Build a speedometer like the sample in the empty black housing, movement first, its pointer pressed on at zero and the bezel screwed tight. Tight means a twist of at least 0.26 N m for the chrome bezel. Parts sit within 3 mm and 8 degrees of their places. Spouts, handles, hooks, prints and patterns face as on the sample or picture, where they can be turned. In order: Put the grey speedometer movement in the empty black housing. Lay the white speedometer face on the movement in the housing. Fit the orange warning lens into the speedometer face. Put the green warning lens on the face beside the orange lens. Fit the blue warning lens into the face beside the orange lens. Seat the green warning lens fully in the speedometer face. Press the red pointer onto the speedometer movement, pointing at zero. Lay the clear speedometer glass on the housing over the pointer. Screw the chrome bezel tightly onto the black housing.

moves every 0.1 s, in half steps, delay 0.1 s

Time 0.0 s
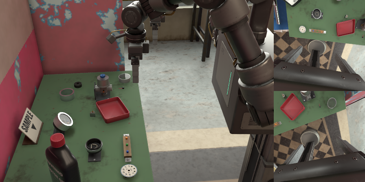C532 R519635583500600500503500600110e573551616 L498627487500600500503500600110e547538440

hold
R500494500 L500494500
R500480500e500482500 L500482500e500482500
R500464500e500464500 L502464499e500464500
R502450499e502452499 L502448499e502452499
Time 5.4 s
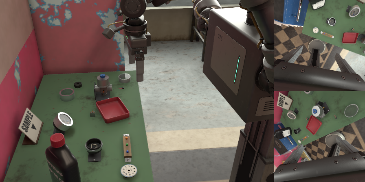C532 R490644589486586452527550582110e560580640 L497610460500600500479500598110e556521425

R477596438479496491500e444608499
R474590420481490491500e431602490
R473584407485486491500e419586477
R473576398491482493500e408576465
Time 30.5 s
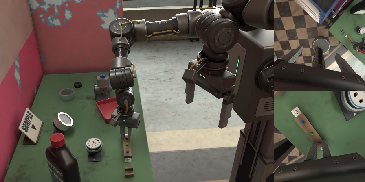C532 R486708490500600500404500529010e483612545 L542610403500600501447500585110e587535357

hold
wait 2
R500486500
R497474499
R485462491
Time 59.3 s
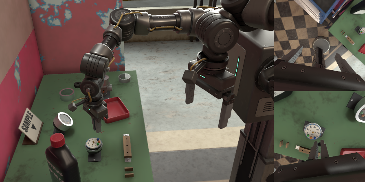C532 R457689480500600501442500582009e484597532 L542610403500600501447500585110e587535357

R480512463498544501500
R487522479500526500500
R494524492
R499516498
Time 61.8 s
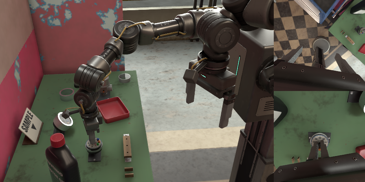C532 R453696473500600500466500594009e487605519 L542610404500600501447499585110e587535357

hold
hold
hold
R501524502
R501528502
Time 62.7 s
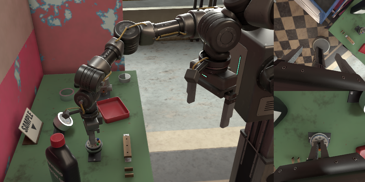C532 R453696473499600500466500594009e488606518 L543610404500600500447499585110e587535357

hold
R501520502
R501510502500500500510
R500508500500500500504
R500508500
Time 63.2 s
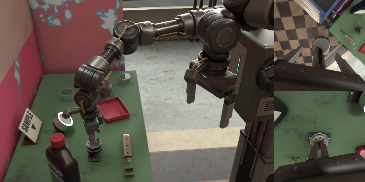C532 R453697473499600500466499594019e487606519 L542610403500600501447499585110e587535357

hold
hold
hold
hold
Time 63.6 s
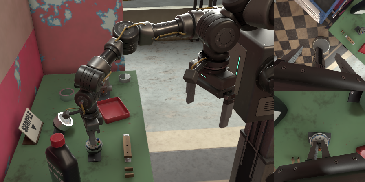C532 R454697473499600500466500594013e487606519 L542610403500600501447499585110e587535357

hold
hold
R498492501
R502480504500500500540
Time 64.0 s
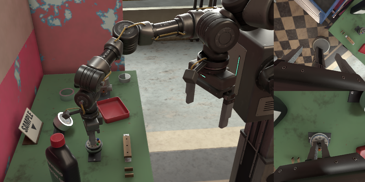C532 R454697473499600500466500594013e487606519 L542610403500600501447500585110e587535357

R505470513500500500540
R513472531500500500540
R525484561500500500540e479474580
R537496589499500498540
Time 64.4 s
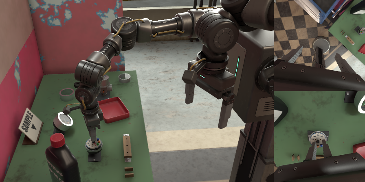C532 R455692477499600500466500594035e485601529 L541610403500600501447499585110e587535357

R546504611499500498540
R548504617499500498527
R549506620
R547506619
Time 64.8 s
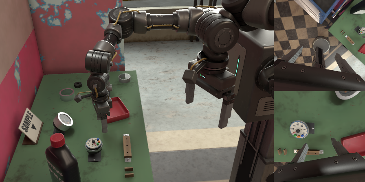C532 R464692498499600500466500594083e482600555 L541610404500600501447500585110e587535357

R543506621502498499500e517496621
R539506620e525496617
R533504623e533496616
R528506625e541500615
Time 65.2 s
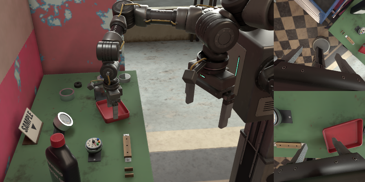C532 R472693523499600500465500594083e487600580 L542610403500600501447499585110e587535357

R523506625e547494610
R524508626
R522504623
R523504625
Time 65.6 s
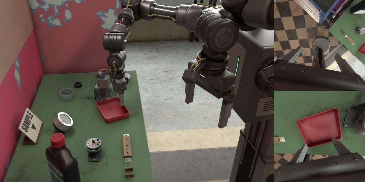C532 R477694548500600500465500594083e499600602 L541610404500600501447500585110e587535357

R521504623
R518506627500500500500
R511506625e579498578
R504504626
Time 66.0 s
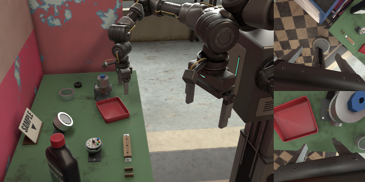C532 R481695574500600500465500594083e515601621 L542610404500600501447499585110e587535357

R498504626
R496506627
R496506623502498499500
R496506616
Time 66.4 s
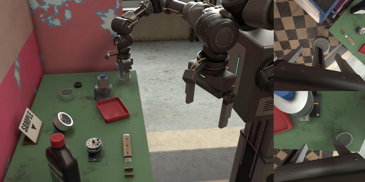C532 R481696596500600499465500594083e526602629 L542610403500600501447499585110e587535357

R496510597
R496516575501500502500
R498524542
R499526518
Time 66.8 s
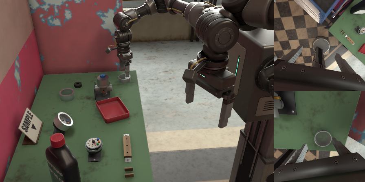C532 R480699618500600500464500593083e533604633 L542610404500600501447500585110e587535357

R499518503
R500506500
hold
hold
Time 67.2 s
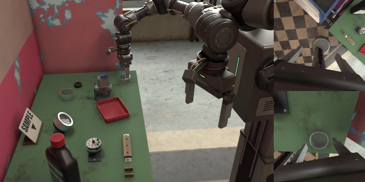C532 R480702619500600500464500593083e532604633 L541610403500600501447500585110e587535357

hold
hold
R500500500
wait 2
R499512498
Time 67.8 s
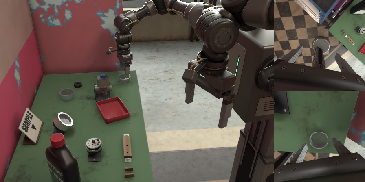C532 R480702619499600500464500593083e532604633 L541610404500600501447500585110e587535357

R497522497
R497530497
R497530499e486502493
R499526498
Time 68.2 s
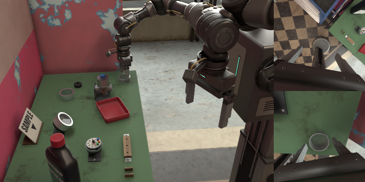C532 R480706619500600500464500593083e531605632 L542610404500600501447500585110e587535357

R500516500
R502508499
hold
hold
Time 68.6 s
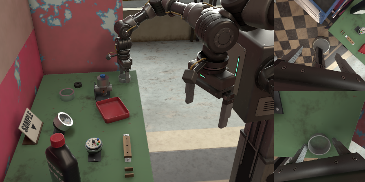C532 R480710619500600500464500593083e529606631 L541610403500600501447500585110e587535357

R500500500500500500482
hold
hold
hold
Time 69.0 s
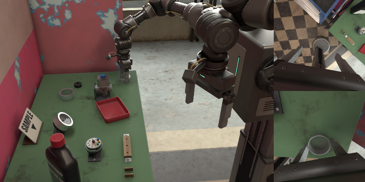C532 R480710619500600500464500593068e529606631 L541610404500600501447500585110e587535357

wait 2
R500486500
R500474496
R501466482500496500500
R504468464500492500500
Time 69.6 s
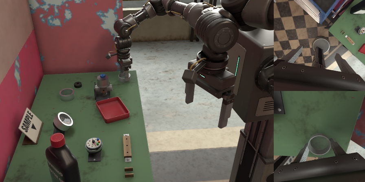C532 R479707619499600500464500593068e530605631 L541610404500600501447500585110e587535357

R504474431500486500500
R505482401500482500500
R504486384500478500500
R505486375499476498500e444488465
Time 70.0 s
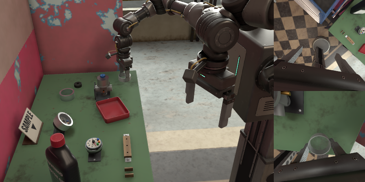C532 R480702606499600500457500590068e528604630 L542610404500600500447500585110e587535357

R504486373499474498500
R502486374500474500500
R498486373500474500500
R493486373500476500500e423490423
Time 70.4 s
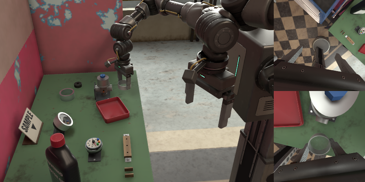C532 R481699581499600500441499581068e516602622 L541610403500600500447500585110e587535357

R487486373499476498500e420490412
R482484373499476498500e424490404
R479484375500476500500e430490403
R479486377498476501500e439490400
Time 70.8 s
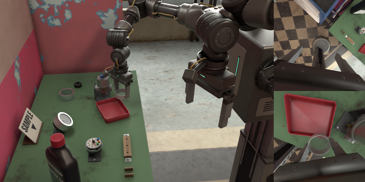C532 R478696552500600500427500568068e497600599 L541610404500600500447500585110e587535357

R479486375498474501500e444488391
R477484375500474500500e451490391
R475484376500474500500e458494383
R472486380500476500500e467494388
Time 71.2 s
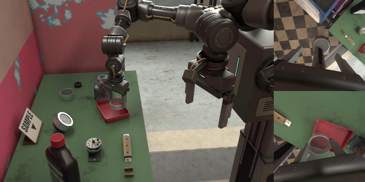C532 R474693526500600500416500554068e486598576 L542610404500600500447500585110e587535357

R466484380498476501500e475488383
R459484380498476501500
R456484382500476500500
R455486385500476500500
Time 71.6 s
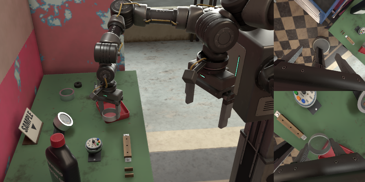C532 R466690502500600500408500539068e483596552 L541610403500600500447500585110e587535357

R454486389500476500500
R457488396499478503500
R464496413499482503500
R472506436499486503500
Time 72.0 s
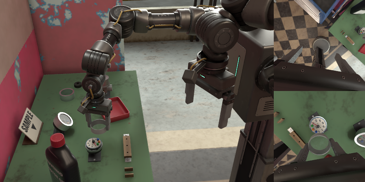C532 R458688480500600500403500523068e485596528 L541610403500600500447500585110e587535357

R484518466500492500500
R492524486500496500500
R497518499
hold
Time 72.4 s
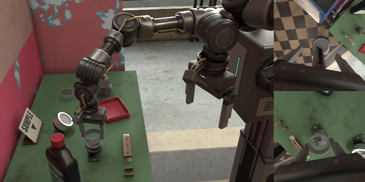C532 R455691473500600500402500518068e487599520 L542610403500600501447499585110e587535357

hold
hold
hold
R500500500
